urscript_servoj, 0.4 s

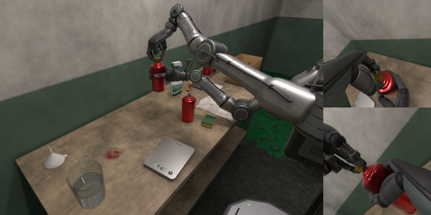R joints 46 -7 81 26 -38 69, 850 83 289, 34 94 0, 94 -34 -1, 45, tips 19 21 146, 25 89 148, 4 78 149, -15 83 144, -33 100 130. L joints 99 -1 26 -18 -109 69, 844 53 374, 0 0 -100, -55 -83 0, 21, tips 19 -33 148, 28 -72 150, 8 -73 149, -12 -51 66, -26 -50 61. Torso joints 727. Camera 163 801 677, 56 -64 -53, -76 -65 0
servoj([0.8094, -0.1285, 1.4165, 0.4564, -0.6603, 1.1998]) # right
rq_move(154) # right
set_thumb([0.019, 0.021, 0.146]) # right
set_index([0.025, 0.089, 0.148]) # right
set_middle([0.004, 0.078, 0.149]) # right
set_ring([-0.015, 0.083, 0.144]) # right
set_little([-0.033, 0.100, 0.130]) # right
servoj([1.7281, -0.0132, 0.4573, -0.3152, -1.9039, 1.2121]) # left
rq_move(208) # left
set_thumb([0.019, -0.033, 0.148]) # left
set_index([0.028, -0.072, 0.150]) # left
set_middle([0.008, -0.073, 0.149]) # left
set_ring([-0.012, -0.051, 0.066]) # left
set_little([-0.026, -0.050, 0.061]) # left
set_torso([0.727])

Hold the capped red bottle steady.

servoj([0.8113, -0.1176, 1.4099, 0.5109, -0.6646, 1.1562]) # right
rq_move(188) # right
set_thumb([0.017, 0.043, 0.143]) # right
set_index([0.025, 0.077, 0.147]) # right
set_middle([0.005, 0.065, 0.144]) # right
set_ring([-0.014, 0.077, 0.143]) # right
set_little([-0.033, 0.096, 0.130]) # right
servoj([1.6703, -0.0099, 0.5900, -0.3171, -1.9237, 1.1066]) # left
rq_move(225) # left
set_thumb([0.019, -0.032, 0.148]) # left
set_index([0.028, -0.073, 0.150]) # left
set_middle([0.008, -0.074, 0.149]) # left
set_little([-0.025, -0.049, 0.061]) # left
